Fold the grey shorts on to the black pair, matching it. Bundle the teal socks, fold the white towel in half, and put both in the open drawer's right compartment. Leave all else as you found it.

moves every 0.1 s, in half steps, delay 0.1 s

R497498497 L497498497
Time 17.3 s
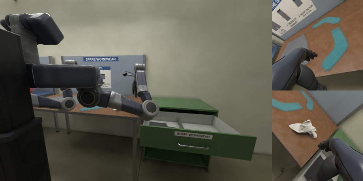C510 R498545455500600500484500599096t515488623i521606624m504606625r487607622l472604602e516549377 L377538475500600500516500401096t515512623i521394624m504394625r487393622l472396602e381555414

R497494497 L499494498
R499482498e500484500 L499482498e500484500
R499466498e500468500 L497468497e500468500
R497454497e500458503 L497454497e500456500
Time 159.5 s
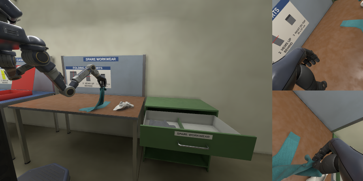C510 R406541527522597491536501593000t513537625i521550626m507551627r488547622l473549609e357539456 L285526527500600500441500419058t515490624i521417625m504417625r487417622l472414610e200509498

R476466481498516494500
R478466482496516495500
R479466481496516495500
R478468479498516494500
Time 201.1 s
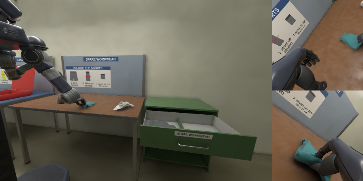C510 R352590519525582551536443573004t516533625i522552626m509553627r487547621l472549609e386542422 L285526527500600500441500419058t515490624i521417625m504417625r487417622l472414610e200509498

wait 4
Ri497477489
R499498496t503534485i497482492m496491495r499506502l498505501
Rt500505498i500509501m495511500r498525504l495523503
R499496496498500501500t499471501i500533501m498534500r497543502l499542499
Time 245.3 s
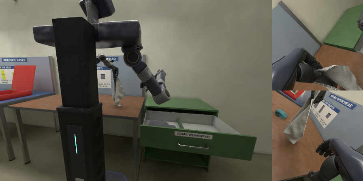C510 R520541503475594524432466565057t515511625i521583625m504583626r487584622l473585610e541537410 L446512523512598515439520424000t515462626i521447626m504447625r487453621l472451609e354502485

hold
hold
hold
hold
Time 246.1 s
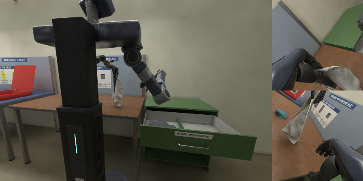C510 R520541503475594524432466565057t515511625i521583625m504583626r487584622l473585610e541537410 L446512523512598515439520424000t515462626i521447626m504447625r487453621l472451609e354502485

hold
hold
hold
hold
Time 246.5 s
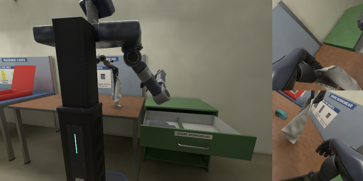C510 R520541503475594524432466565057t515511625i521583625m504583626r487584622l473585610e541537410 L446512523512598515439520424000t515462626i521447626m504447625r487453621l472451609e354502485

hold
hold
hold
hold
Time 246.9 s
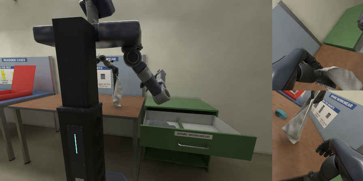C510 R520541503475594524432466565057t515511625i521583625m504583626r487584622l473585610e541537410 L446512523512598515439520424000t515462626i521447626m504447625r487453621l472451609e354502485

hold
hold
hold
hold
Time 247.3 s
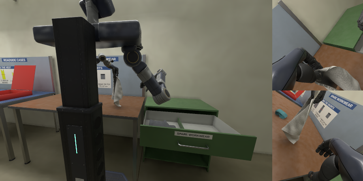C510 R520541503475594524432466565057t515511625i521583625m504583626r487584622l473585610e541537410 L446512523512598515439520424000t515462626i521447626m504447625r487453621l472451609e354502485

hold
hold
hold
hold
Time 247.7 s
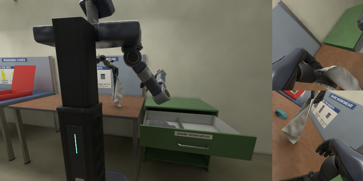C510 R520541503475594524432466565057t515511625i521583625m504583626r487584622l473585610e541537410 L446512523512598515439520424000t515462626i521447626m504447625r487453621l472451609e354502485

hold
hold
hold
hold
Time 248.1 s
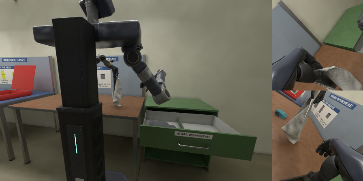C510 R520541503475594524432466565057t515511625i521583625m504583626r487584622l473585610e541537410 L446512523512598515439520424000t515462626i521447626m504447625r487453621l472451609e354502485

hold
hold
hold
hold
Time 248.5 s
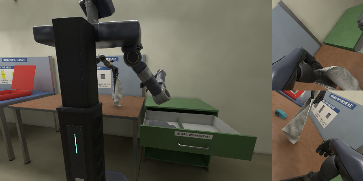C510 R520541503475594524432466565057t515511625i521583625m504583626r487584622l473585610e541537410 L446512523512598515439520424000t515462626i521447626m504447625r487453621l472451609e354502485

hold
hold
hold
hold
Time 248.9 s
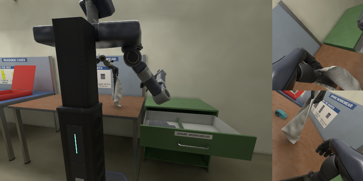C510 R520541503475594524432466565057t515511625i521583625m504583626r487584622l473585610e541537410 L446512523512598515439520424000t515462626i521447626m504447625r487453621l472451609e354502485

hold
hold
hold
hold
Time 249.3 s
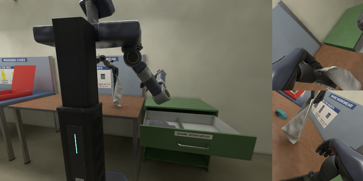C510 R520541503475594524432466565057t515511625i521583625m504583626r487584622l473585610e541537410 L446512523512598515439520424000t515462626i521447626m504447625r487453621l472451609e354502485

hold
hold
hold
hold
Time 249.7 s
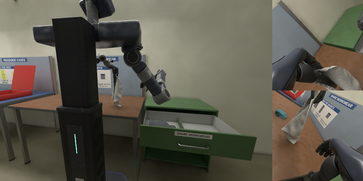C510 R520541503475594524432466565057t515511625i521583625m504583626r487584622l473585610e541537410 L446512523512598515439520424000t515462626i521447626m504447625r487453621l472451609e354502485

hold
R489496512494498502500t500501500i500498500m500498500r500498500 L499498496
R476492527489496506500t500505500i500495500m500495500r500495500l500497500 L498496494
R468488539485496507500m500495500 L498496494
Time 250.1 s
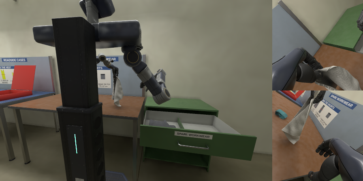C510 R519541504474594522432466565056t515511625i521583625m504582626r487583622l473585610e542536411 L446512522512598515439520423000t515462626i521447626m504447625r487453621l472451609e354502485

R461488544481494508500t500504500i500495500m500496500r500495500l500497499 L498496494
R457488545479494509500t500503500i500498500l500496499 L497494493
R459490541478494510500t501513498i500493499m500496499l500497500 L497492490
R459492536478494510500t500503500i500498500m500499500e508464563 L497492490
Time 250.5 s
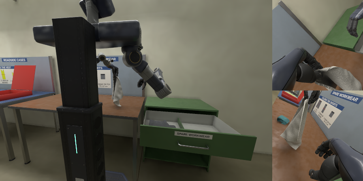C510 R511538514467594507431471567046t515516625i521577625m504577626r487577622l473580609e547529425 L446511522512598515439520423000t515462626i521447626m504447625r487453621l472451609e354502486

R458492531479494509500t499498500i500501500e502466560 L498494491
R460494527479494509500i500503500e495470558 L497494490
R461494524479494509500 L497492490
R462496520479494509500t500499500 L497490490
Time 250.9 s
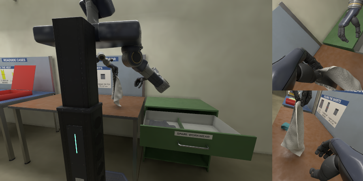C510 R501537521460590486429479568043t515518624i521576625m504576625r487577622l473579609e546521442 L446510520512598515439520423000t515462626i521447626m504447625r487453621l472451609e354501486

R463498517478494510500 L498490488
R463498515478494510500 L498492488
R462498513479494509500 L498492488
R463500512479494509500 L498492488
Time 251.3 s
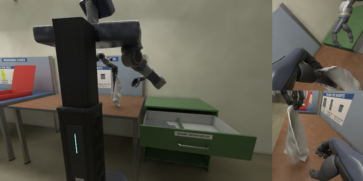C510 R493536525454584471428484567044t515517624i521576625m504576625r487577622l473579609e543517450 L446508518512598515439520424000t515462626i521447626m504447625r487453621l472451609e354500486

R464500509479494509500 L497490487
R465500508479494512500 L497490487
R465502505478492510500 L497490487
R467504501479494509500 L497490487
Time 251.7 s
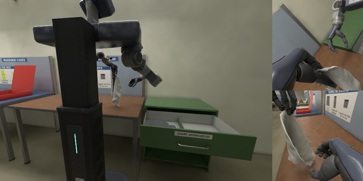C510 R485536527450574455426489566044t515517624i521576625m504576625r487577622l473579609e537514458 L445506516512598515439520424000t515462626i521447626m504447625r487453621l472451609e354499486

R468510495481496508500 L497490487
R467518485479496509500 L499490486
R467524478479498509500 L499488486
R467530472479498509500 L497488484
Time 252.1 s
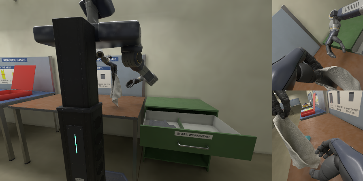C510 R478538526447562442423495564044t515517624i521576625m504576625r487577622l473579609e530514464 L445504514512598515439520424000t515462626i521447626m504447625r487453621l472451609e354498487

R469530468481496508500e484516500 L497488484
R476526473484496505500 L499490486
R485516481488498504500 L500492490
R493508488
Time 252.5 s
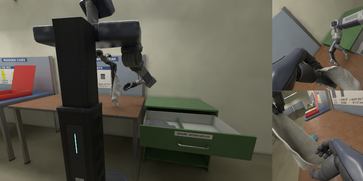C510 R471545520445548432422500562044t515517624i521576625m504576625r487577622l473579609e527519463 L444502510512598515439520424000t515462626i521447626m504447625r487453621l472451609e354497487

hold
hold
hold
R497498497
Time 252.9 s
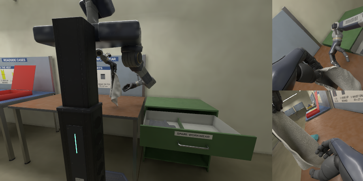C510 R470545519445547431422500562044t515517624i521576625m504576625r487577622l473579609e527519462 L444502510512598515439520423000t515462626i521447626m504447625r487453621l472451609e354496487

hold
hold
hold
hold
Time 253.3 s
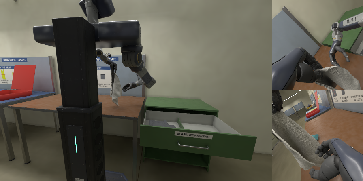C510 R470545519445547431422500562044t515517624i521576625m504576625r487577622l473579609e527519462 L444502510512598515439520424000t515462626i521447626m504447625r487453621l472451609e354496487

hold
R502498496
L500498497
hold
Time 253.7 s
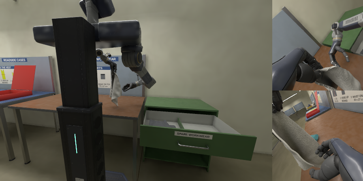C510 R470545519445547431422500562044t515517624i521576625m504576625r487577622l473579609e527519462 L444502510512598515439520424000t515462626i521447626m504447625r487453621l472451609e354496487

hold
hold
hold
hold
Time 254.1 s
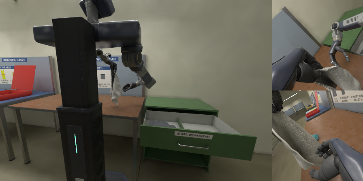C510 R470545519445547431422500562044t515517624i521576625m504576625r487577622l473579609e527519462 L444502510512598515439520423000t515462626i521447626m504447625r487453621l472451609e354496487

hold
hold
hold
hold
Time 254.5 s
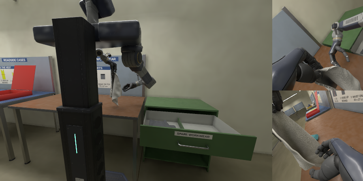C510 R470545519445547431422500562044t515517624i521576625m504576625r487577622l473579609e527519462 L444502510512598515439520424000t515462626i521447626m504447625r487453621l472451609e354496487

hold
hold
hold
hold
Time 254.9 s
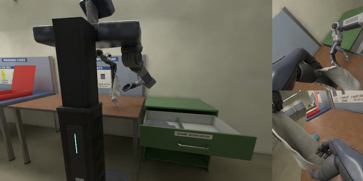C510 R470545519445547431422500562044t515517624i521576625m504576625r487577622l473579609e527519462 L444502510512598515439520424000t515462626i521447626m504447625r487453621l472451609e354496487

hold
hold
hold
hold
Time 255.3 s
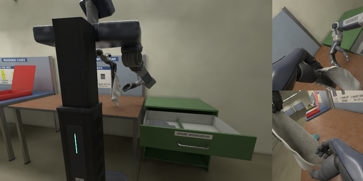C510 R470545519445547431422500562044t515517624i521576625m504576625r487577622l473579609e527519462 L444502510512598515439520424000t515462626i521447626m504447625r487453621l472451609e354496487

hold
hold
hold
hold
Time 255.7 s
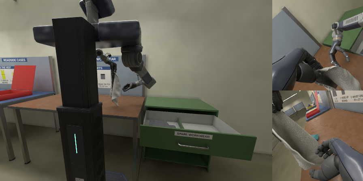C510 R470545519445547431422500562044t515517624i521576625m504576625r487577622l473579609e527519462 L444502510512598515439520424000t515462626i521447626m504447625r487453621l472451609e354496487

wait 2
R496504495
R492508494
R488512492
R485514491
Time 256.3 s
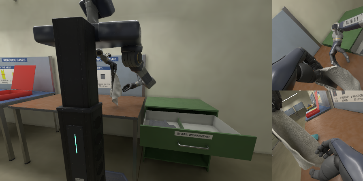C510 R470546518445547431422500562044t515517624i521576625m504576625r487577622l473579609e526520462 L444502510512598515439520424000t515462626i521447626m504447625r487453621l472451609e354496487

R484514490
R486514489
R487514487500502500500
R487514487
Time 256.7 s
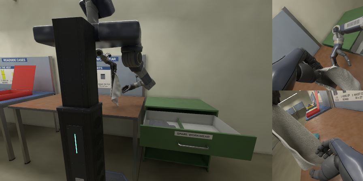C510 R466550516445547431422500562044t515517624i521576625m504576625r487577622l473579609e525523460 L444502510512598515439520424000t515462626i521447626m504447625r487453621l472451609e354496487

R486512486
R485510484
R486510483
R488510482
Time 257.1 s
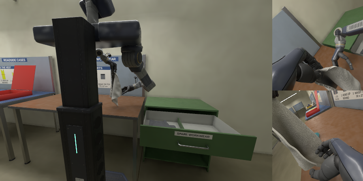C510 R463553514445547431422500563044t515517624i521576625m504576625r487577622l473579609e525526457 L444502510512598515439520424000t515462626i521447626m504447625r487453621l472451609e354496487

R488510482
R488508482
R490506485
R494504487
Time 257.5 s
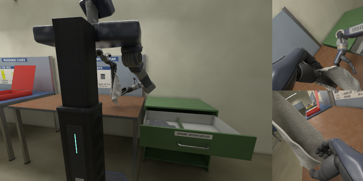C510 R460555510444547431422500563044t515517624i521576625m504576625r487577622l473579609e525529454 L444502510512598515439520424000t515462626i521447626m504447625r487453621l472451609e354496487

hold
hold
hold
hold
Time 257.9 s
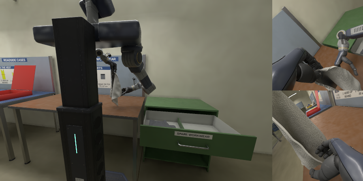C510 R460556509444547431422500563044t515517624i521576625m504576625r487577622l473579609e525530454 L444502510512598515439520424000t515462626i521447626m504447625r487453621l472451609e354496487

hold
R497500497t500505500i500496500m500495500r500495500l500496500
hold
R498500494t500505500i500496500m500495500r500495500l500496500
Rt500504500i500496500m500495500r500495500l500496500
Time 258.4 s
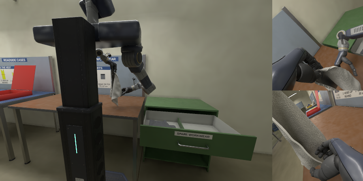C510 R459556509444547431422500563035t515522624i521573625m504571625r487572622l472575609e525530453 L444502510512598515439520424000t515462626i521447626m504447625r487453621l472451609e354496487

Rt500504500i500496500m500495500r500495500l500496500
Rt500504500i500496500m500495500r500495500l500496500
Rt500504500i500496500m500495500r500495500l500495500
Rt500504500i500496500m500495500r500495500l500495500
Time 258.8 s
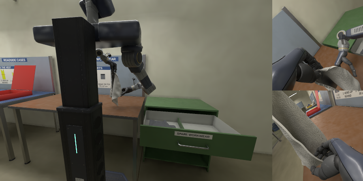C510 R459556509444547431422500563025t515527624i521568625m504565626r487566622l472569609e525530453 L444502510512598515439520424000t515462626i521447626m504447625r487453621l472451609e354496487

Rt500504500i500496500m500494500r500495500l500495500
Rt500504500i500496500m500494500r500495500l500494500
Rt500504500i500496501m500494500r500494500l500494500
Rt500504500i500496500m500494499r500494500l500494500
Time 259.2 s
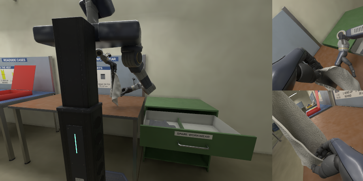C510 R459556509444547431422500563014t515531624i521563625m504557626r487559622l472562610e525530453 L444502510512598515439520424000t515462626i521447626m504447625r487453621l472451609e354496487

Rt500505500i500495500m500494500r500494500l500494500
Rt500505500i500494500m500495500r500494500l500494500
Rt500505500i500495500m500495500r500494500l501494500
Rt500505500i500494500m500494500r501494500l501494500
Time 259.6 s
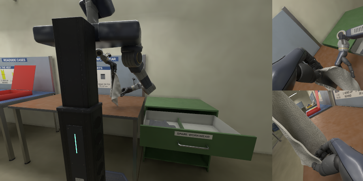C510 R459556509444547431422500563003t515536625i521557626m504551626r487552622l472555610e525530453 L444502510512598515439520424000t515462626i521447626m504447625r487453621l472451609e354496487

Rt500506500i500494500l500494500
Rt500507500i500494500
Ri500493498
Rt501519493i499490496m500493496
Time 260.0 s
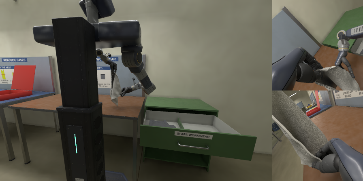C510 R459556509444547431422500563000t515537626i521553626m504550628r488547622l472549610e525530453 L444502510512598515439520424000t515462626i521447626m504447625r487453621l472451609e354496487

Rt503533485i498482493m501489494
Rt505542477i497477489m501486492
hold
hold
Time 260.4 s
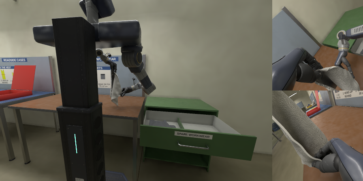C510 R459556509444547431422500563000t517539626i522551626m505549627r488547622l472549610e525530453 L444502510512598515439520424000t515462626i521447626m504447625r487453621l472451609e354496487

hold
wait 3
R506494498503504497500e512496496 L497498497499498498500
R514488499506508495500 L494498499
R524480501511512491500 L491498502499498496500
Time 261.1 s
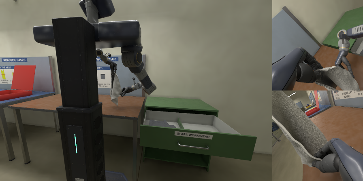C510 R461555509443550434424500565000t517539625i522552626m505548627r488547622l472549610e528530452 L444502511513598515439519423000t515462626i521447626m504447625r487453621l472451609e354497487

R528476500514514489500 L490498503498498494500
R530476502514516489500 L489498506e488506492
R528476503514516489500 L488498510497498497500e485504491
R525474505514516489500 L486498511498496494500
